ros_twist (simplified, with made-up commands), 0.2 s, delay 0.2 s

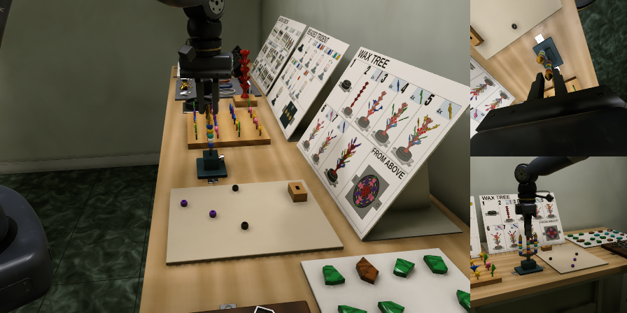R 572 65 156, 0 -1 -100, -71 70 0, 20. Base. Camera 102 -608 420, 57 70 -43, 77 -63 -1

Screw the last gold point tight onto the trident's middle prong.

twist: {linear: {x: -0.001, y: -0.004, z: 0.001}, angular: {x: 0.00, y: 0.00, z: 2.07}}
gripper: {position: 0.020}
cmd_vel: {linear: {x: 0.000, y: 0.000}, angular: {z: 0.00}}
